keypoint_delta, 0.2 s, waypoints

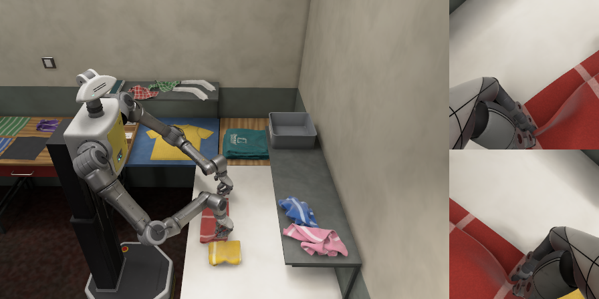R -30 1428 1166, -45 89 0, 89 45 -1, 0, tips 17 43 135, 26 54 136, 9 56 136, -11 52 132. L -26 1429 1443, -46 89 0, -89 -46 0, 0, tips 17 -42 135, 25 -54 136, 7 -60 136, -11 -51 131. Base. Camera 1485, 0 61 80, 100 0 0

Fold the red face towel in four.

R514514500492495501491496501t504535483i494480490m497489494r500500500 L514516499491495501491496501t504466483i494520490m499512494r500500500 B500500500
